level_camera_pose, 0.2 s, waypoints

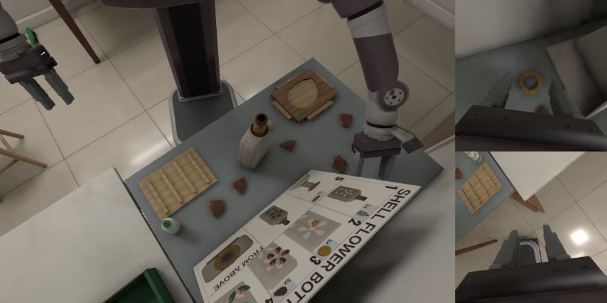R -434 498 353, 23 89 -38, -97 16 -20, 44. L 366 620 188, 7 77 -64, -99 0 -12, 68. Base. Camera 675, -2 92 39, 100 2 0
R392624338523589462403516480044 L591655297507577436401500488068 B500500500

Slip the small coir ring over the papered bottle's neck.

R392624338523589462403517480044 L592660293508576436401501488068
